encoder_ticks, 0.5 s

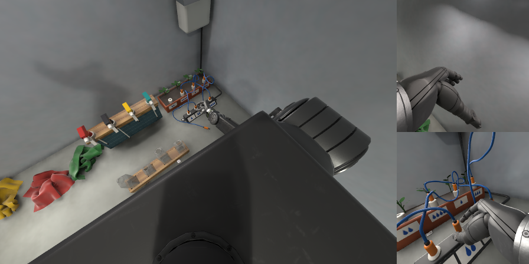R joints -1 18 -6 64 58 3 28, 525 -309 60, 66 49 -57, 63 -78 5, 15, tips 13 20 105, 13 58 105, 6 37 59, -8 34 52, -18 33 47. L joints 47 95 -6 143 61 -68 139, 434 281 710, 77 -56 -31, -60 -80 -3, 81, tips 13 10 103, 18 -89 104, 3 -89 105, -11 -90 102, -24 -88 86. Torso joints 916. Base. Head -34 66. Camera 102 -33 782, 34 -23 -91, -56 -83 0
2041,2255,1976,2776,2708,2079,2365,15,13,20,105,13,58,105,6,37,59,-8,34,52,-18,33,47,2583,3124,1979,3675,2740,1279,3624,81,13,10,103,18,-89,104,3,-89,105,-11,-90,102,-24,-88,86,916,0,0,2048,1661,2796

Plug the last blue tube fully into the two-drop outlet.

2034,2154,2165,2874,2541,1859,2292,15,13,20,105,12,59,105,6,37,61,-8,34,55,-17,32,48,2580,3120,1983,3675,2740,1275,3623,81,13,10,103,18,-89,104,3,-89,105,-11,-90,102,-24,-88,86,916,0,0,2048,1661,2796
